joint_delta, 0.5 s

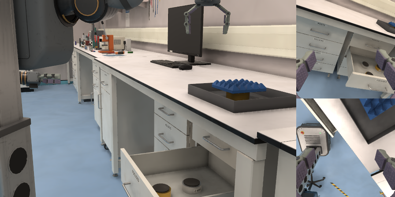R joints 8 113 104 114 -93 13, 406 -448 1131, 0 0 -100, 0 -100 0, 106. L joints 20 29 63 114 -70 107, 621 248 918, 53 -85 -7, -79 -52 33, 106. Torso joints 693. Camera -661 -576 1145, 93 29 -21, 29 -96 0

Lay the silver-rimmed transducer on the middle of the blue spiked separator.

R498499499499501499501 L500499499499500499500 T449
